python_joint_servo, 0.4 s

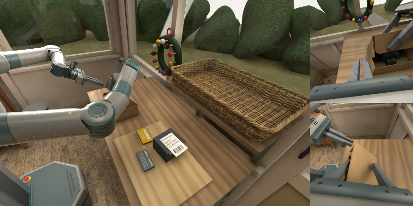R joints 84 24 -78 76 -66 71 -35, 686 19 148, -11 65 -75, 98 -7 -20, 87. L joints 79 42 -88 138 -155 91 87, 621 147 134, 82 -8 -57, -11 -99 -2, 11. Torso joints 635. Base. Camera 427 -770 642, 46 64 -61, 83 -56 3
right.servo_j([1.461, 0.425, -1.356, 1.323, -1.153, 1.237, -0.609])
right.gripper.move(0.087)
left.servo_j([1.381, 0.740, -1.543, 2.402, -2.707, 1.584, 1.515])
left.gripper.move(0.011)
torso.move(0.635)
base.move(0.000, 0.000, 0.000)

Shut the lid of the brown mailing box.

right.servo_j([1.437, 0.548, -1.439, 1.691, -1.526, 0.948, -0.479])
right.gripper.move(0.090)
left.servo_j([1.499, 0.837, -1.497, 2.211, -2.342, 1.226, 1.142])
left.gripper.move(0.000)
